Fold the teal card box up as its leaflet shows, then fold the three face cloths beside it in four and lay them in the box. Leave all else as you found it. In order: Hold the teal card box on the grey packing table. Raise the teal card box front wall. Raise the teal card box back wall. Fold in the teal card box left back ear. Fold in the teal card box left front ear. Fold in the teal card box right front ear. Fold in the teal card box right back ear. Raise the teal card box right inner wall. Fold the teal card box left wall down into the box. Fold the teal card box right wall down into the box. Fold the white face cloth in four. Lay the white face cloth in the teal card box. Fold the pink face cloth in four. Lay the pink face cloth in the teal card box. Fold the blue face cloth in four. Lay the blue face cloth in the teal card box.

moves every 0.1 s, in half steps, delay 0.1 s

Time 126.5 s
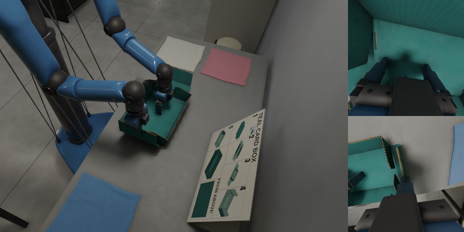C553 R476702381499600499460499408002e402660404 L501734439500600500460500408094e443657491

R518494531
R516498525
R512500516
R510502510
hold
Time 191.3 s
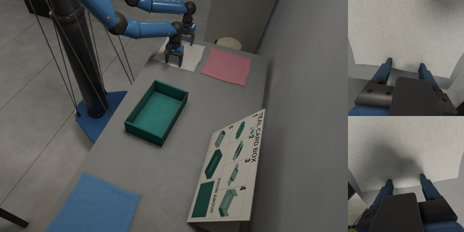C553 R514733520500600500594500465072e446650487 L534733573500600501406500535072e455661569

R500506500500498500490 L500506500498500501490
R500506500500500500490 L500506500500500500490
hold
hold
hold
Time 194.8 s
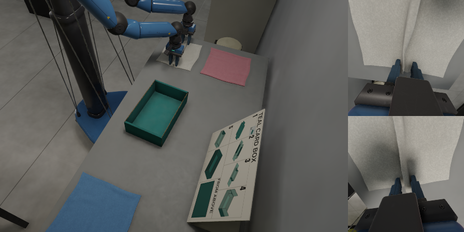C553 R514733520500600500594500466028e446650487 L534733573501600500406501535030e455661569

R497506500500500500490
hold
hold
R499506498498500501504
R499506498498500501493 L500506500498498501490
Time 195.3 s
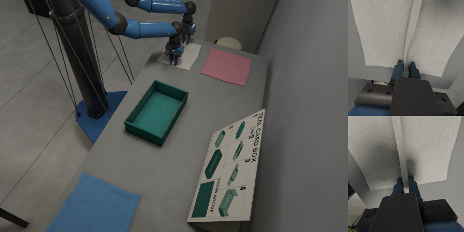C553 R514733520501600500594499466018e446650487 L534733573501600501406500535021e455661569

L500506500498498501490
L500506500500500500500
hold
hold
hold
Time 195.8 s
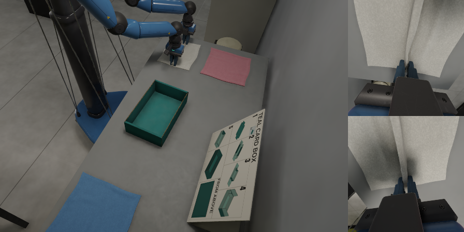C553 R514733520501600500594499466012e446650487 L534733573501600500406501535011e455661569

R499508498501500502494 L500506500500500500494
R499508498501500502494 L500506500500500500494
R499506498498500501495
R499506498498500501495
R497508500
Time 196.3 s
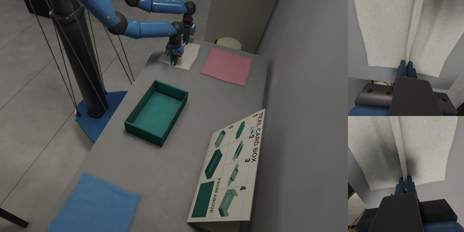C553 R515733520500600500594500466008e446650487 L534733573501600500406501535007e455661569

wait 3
R497484500 L498484501
R497462500 L498462501
R499450498 L500450500
R498448497 L500448500
R499446498 L498446501
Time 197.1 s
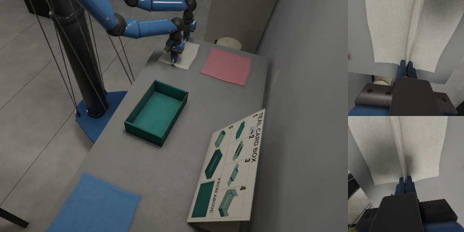C553 R514727520500600500594500466007e444651486 L534727573501600500406501535007e454661569

R499448498 L498448501
R503450498500498500500 L498450501500496500500
R508452494500494500500 L496450501500494500500
R514452492498488501500 L490452500500488500500
R517454490498482501500 L484456499500482500500
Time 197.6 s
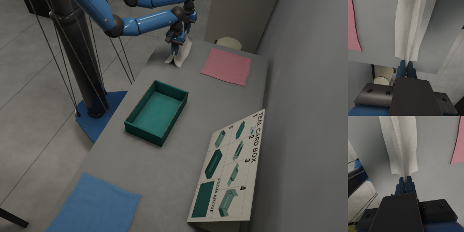C553 R515712519501600500595500468007e443652485 L533712573501600500406501533007e453661569

R523462488500478500500 L483462497501478502500
R527470490500476500500 L482470496501476502500
R532482489500474500500 L481482491500474500500
R535490490500472500500 L480492490498470501500
R536494491500472500500 L479496488498470501500
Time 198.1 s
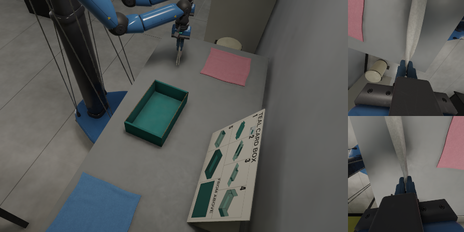C553 R522703516500600500599500488007e448649485 L529703572501600501401501513007e450662568

R538496492500472500500 L479496488500470500500
R537498490500470500500 L478498487500470500500
R536496491500470500500 L478498487500470500500
R534496492500472497500 L479498485500470500500
R534498492500472497500 L478500484500470500500
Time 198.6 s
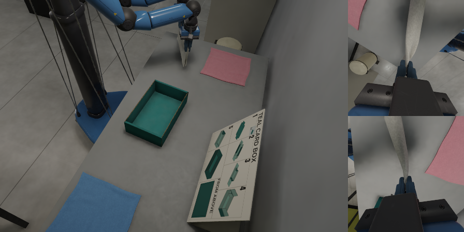C553 R532702514499600500599501517007e457643486 L523702569501600500401501484007e445662568

R534502495500470497500 L480502480500470497500
R533502498502470496500 L479502475502470496500
R530502500504472495500 L480504473502470496500
R530502500504472495500 L480504473502470496500
R530502500502470493500 L480504473502470496500
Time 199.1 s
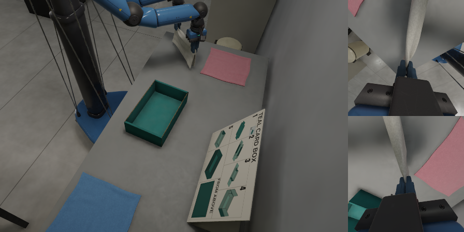C553 R541702513502600502590497543005e464638486 L517703563503600502410503457007e438662568

R530504500502470493500 L480504473504470495500
R531504502504472495500 L481504474504472495500
R528502501504474495500 L482504476502474496500
R517500500502482496500 L489502485500482497500
L496500495
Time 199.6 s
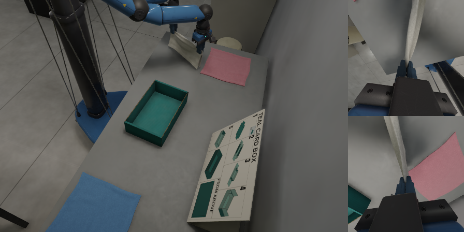C553 R549704513506600506575492565005e470631487 L512704555506600506424509435007e432662570

hold
hold
hold
hold
hold
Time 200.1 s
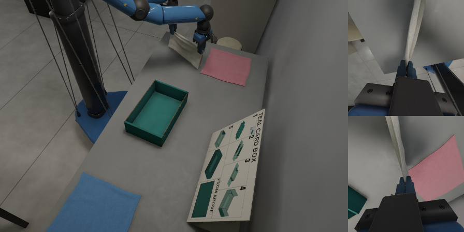C553 R550703513506600506573491568005e471631486 L512704555507600506426509433007e432662570

hold
hold
hold
hold
hold
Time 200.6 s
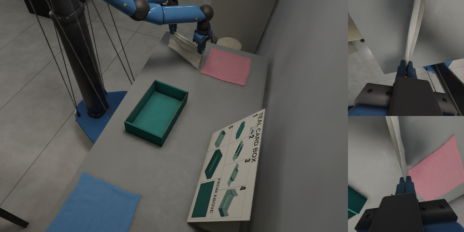C553 R550704513506600506573491567005e471631486 L512704555507600506426509433007e432662570

hold
hold
hold
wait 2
R489510488504500495500 L487510489505500496500
R479520478507500492500 L476520478508500491500
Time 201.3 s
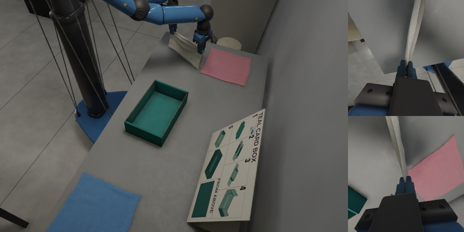C553 R550704513506600506573491567005e471631486 L512704555507600506426509433007e432662570

R471526474510500490500 L471522474510500490500
R471522474511500487500 L469522475509498488500
R473524473511500487500 L472524476509498488500
R475526476512500489500 L473526477512500489500
R476526478512500489500 L473528477512500489500
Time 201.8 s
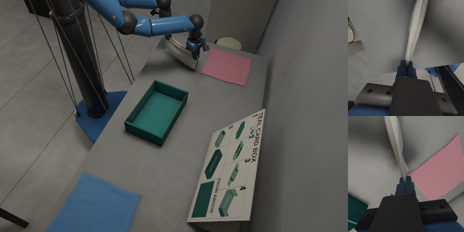C553 R543710506516598514572479566005e456645479 L505710548516598514428521434007e425660576

R478526477511500487500 L473528477511500487500
R476526478511500487500 L475528476511500487500
R476528478511500487500 L473528477512500489500
R476528478509500488500 L475528479510500490500
R476528478510500490500 L475528479509500488500
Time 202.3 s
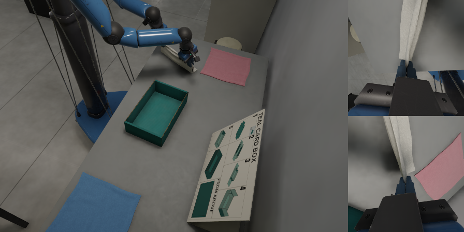C553 R536717500526593524569464563005e442654473 L498717542526593525431536437007e426659584

R476528478512500489500 L475528479511500487500
R478528477512500486500 L476528478512500489500
R478528477511500487500 L476528478512500489500
R475526476511500487500 L473526477512500489500
R475524476511500487500 L472524476510500490500
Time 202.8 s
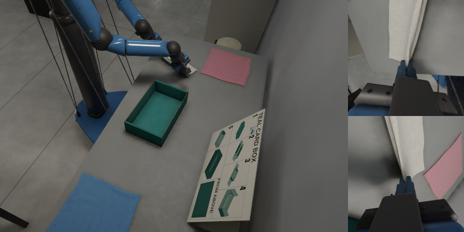C553 R530725494536587533564451559005e430659469 L491725536536587534436550441007e432660585

R475522476510500490500 L475522479510500490500
R487512485505500494500 L485514486
R496504495
hold
L500500503500500500500
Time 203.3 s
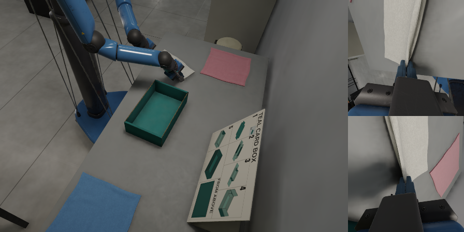C553 R525729490542582538560443556005e423660467 L486730532542582539440558445007e437661582

hold
hold
R500498500502500499519 L500498500502500499518
hold
L498500501
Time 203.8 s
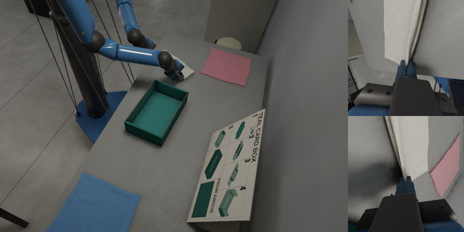C553 R525730490542582538560443556005e423660467 L487730532543582539440558445007e437661582

hold
hold
hold
hold
hold
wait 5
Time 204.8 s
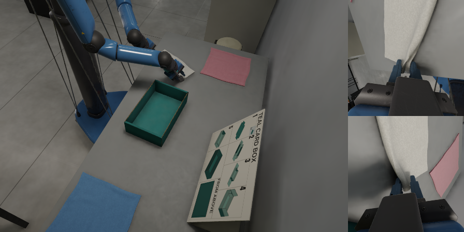C553 R525729490543582539560443555024e423661467 L486730532543581539440558445025e437661582

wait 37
R499500498
R498498497 L498498497
R495498496 L495498494
R491496492 L491496492
R485494486498500501500 L486494488500500503500
R480488480495500506500 L479488481495500506500
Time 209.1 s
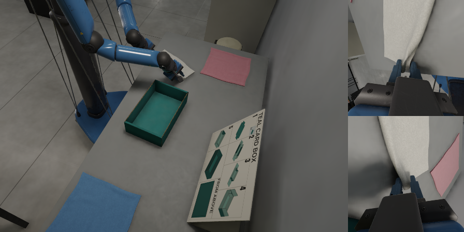C553 R523729488542582538560443556024e421661466 L485729530543582539440558445025e437661582

R476482478491500512518 L475480476490500510517
R476472478486500515500 L476472478485500516500
R480462483481500519540 L480462483481500521540
R491454492478500524540 L490454493478500524537
R499456498479500523540 L499458498481500521500
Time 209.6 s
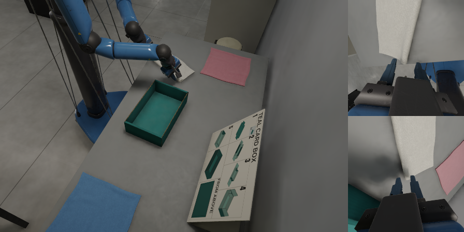C553 R517722483531591528567458562024e419661466 L479721525530591528432541439057e437661584

R501476502488500514540 L502478499489500513500
R501494502496500505540
R502500499498500501539
hold
hold
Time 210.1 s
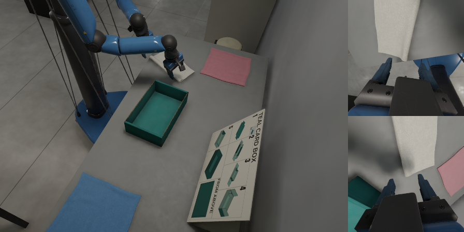C553 R518717483523595520570470564064e424660467 L479717525522595521429531436072e434660586

hold
hold
hold
hold
R492498503499512506508 L520498510497514502508
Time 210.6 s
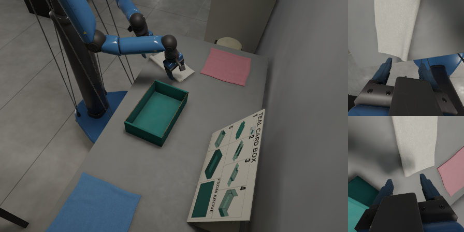C553 R518717483523595520570470564072e424660467 L479717525523595521429531436072e434660586

R486498505498526511500 L539498519492528506500
R483498507498532511500 L545498524490532510500
R483498507497532512500 L545498524490534510500
R483498507497532512500 L544498522490534507500
R483498507497532512500 L544498522490534507500
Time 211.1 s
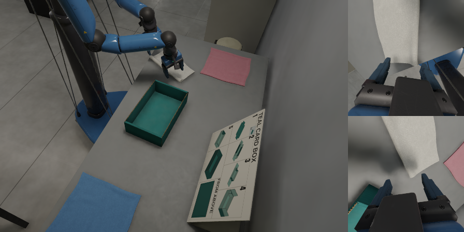C553 R514717485517598513587478545080e424660468 L489717530519598508413521455080e427659586

R484500509497532512500 L543500518492534506500
R485500513499532513500 L544500512493534508500
R485502516503532510500 L542502506494534509500
R485504521504534509500 L538504502496534508500
R485506523504534509500 L538504497496534508500
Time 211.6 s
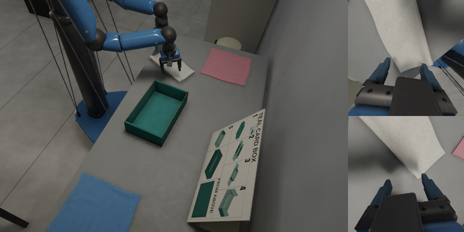C553 R510717488510599509598488516080e425660470 L501717534512599496402511484080e425660578

R488506524504534509500 L536504496496534508500
R488504524504534509500 L536504496496536508500
R486504525504532509500 L536504496496536508500
R486506525504532509500 L536504496496534508500
R488506524505534506500 L532506494498534507500
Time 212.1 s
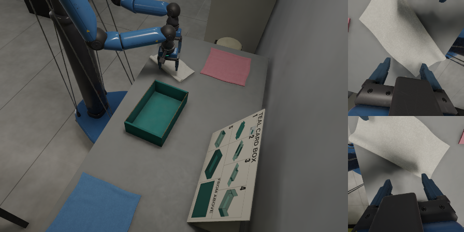C553 R506719495505599511598497483080e425660471 L511719532501599489402503518080e436662570

R489508525507534502500 L525508489500534503500
R493510528509534498500 L518510487503534500500
R495510526509534496500 L514510485506534498500
R496508528511534495500 L513512481505534496500
R496512528511534495500 L510514480503534498500
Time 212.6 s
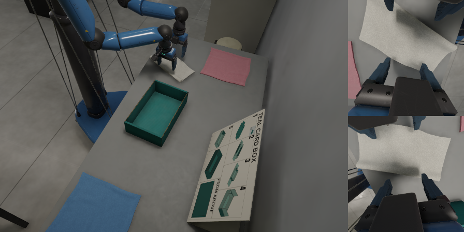C553 R504721502509598516588499452080e422660471 L517721529496600492413500549080e446662566

R496514528509534496500 L510516483503534498500
R497520527505534496500 L507522482502534499500
R498526524502532499500 L501526482500532500500
R499518516502520499500 L497518490499520498500
hold
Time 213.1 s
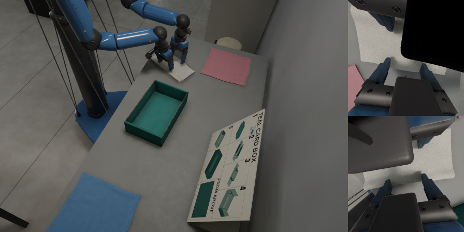C553 R503726509517597516569500427080e419661472 L519727524495600495432500573080e451662563

L500498500500500500500
hold
R500502500 L500500500
R501510502 L500508500
R502516503 L500516500
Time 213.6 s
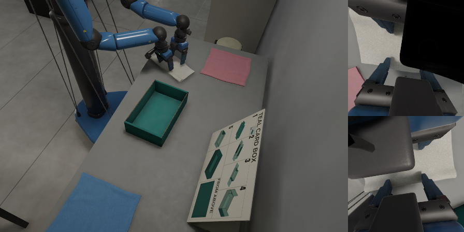C553 R503727510518597517568500427080e418661472 L519728524495600495433500574080e451662563

R502518503 L500518500
R501516502 L500518500
R500512500 L500514500
R500510500 L500510500
R499508498 L500506500
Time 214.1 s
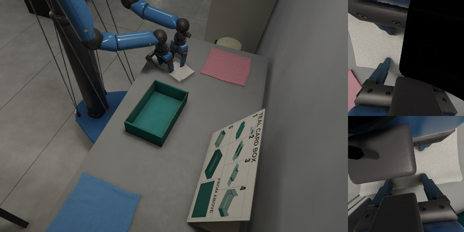C553 R504731510518597517568500427080e420661472 L519732524495600495433500574080e452661563

R499508498498500501500 L500506500
hold
hold
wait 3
R499504498500500500490 L498506501500500500490
R499504498500500500490 L498506501500500500490
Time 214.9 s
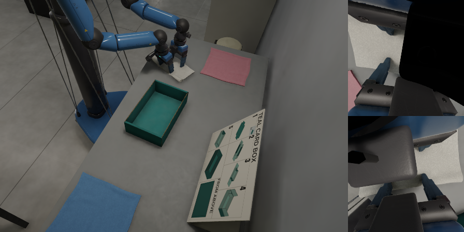C553 R504732510518597517568500426080e420661472 L519732524495600495433500574080e452661563

R499504498498500501490 L500504500500500500490
hold
hold
hold
R499504498500500500490 L498506501500500500490
